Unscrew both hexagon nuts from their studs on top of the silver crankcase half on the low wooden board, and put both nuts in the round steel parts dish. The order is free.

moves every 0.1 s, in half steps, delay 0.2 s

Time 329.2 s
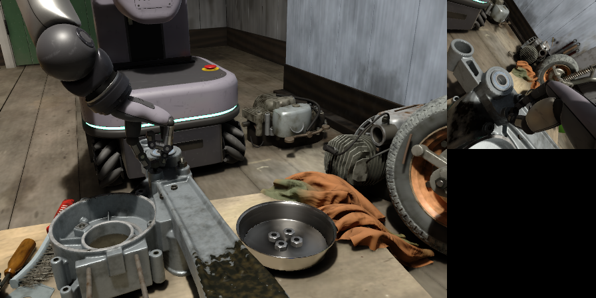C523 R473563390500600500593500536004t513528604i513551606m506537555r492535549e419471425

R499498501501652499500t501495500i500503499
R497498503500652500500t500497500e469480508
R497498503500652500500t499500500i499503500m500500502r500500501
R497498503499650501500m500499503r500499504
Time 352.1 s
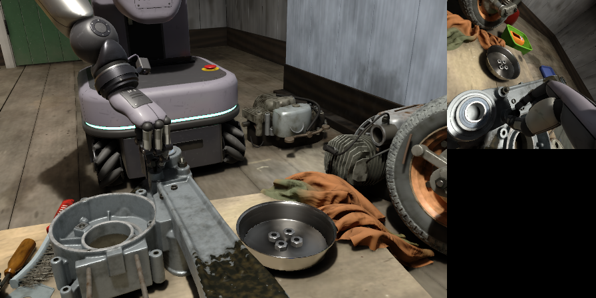C523 R473563390501600501560500420008t514524604i513552605m506538554r492535548e408466427

R497498500499650501500
R500498500499650501500m500500502r500500502
R500498500499650501500m500498504r500499502
R501498501499652501500r500499503
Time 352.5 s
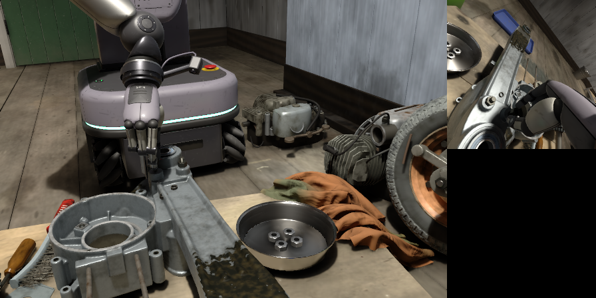C523 R473563390501600500482501402009t513525604i513554605m506538556r492534552e418472425

R500498503500652503500m499500504
R500498503501644501500m500500502
R499498504501604501500m500500502
R501498504m500500501
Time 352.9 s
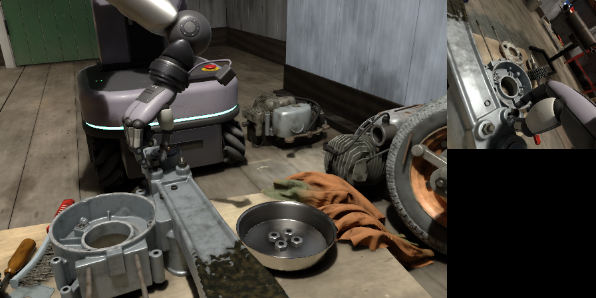C523 R472563390501600500415500447008t513524604i513554605m505536561r492533555e432480425

R500498503499522501500m500501501
hold
R500498500
R500498500500500500500
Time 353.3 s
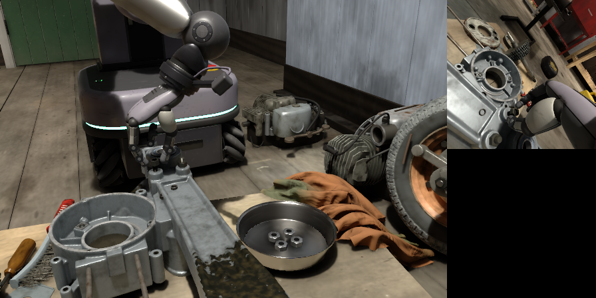C523 R473563390500600500404500471008t513524604i513554605m506537562r492533555e436483426

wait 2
Re506488503
Re520476506
Re528468509
hold
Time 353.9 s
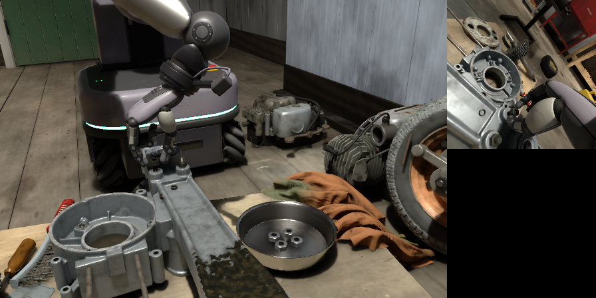C523 R473563390500600500404500471008t513524604i513554605m506537562r492533555e437481426

hold
hold
hold
hold
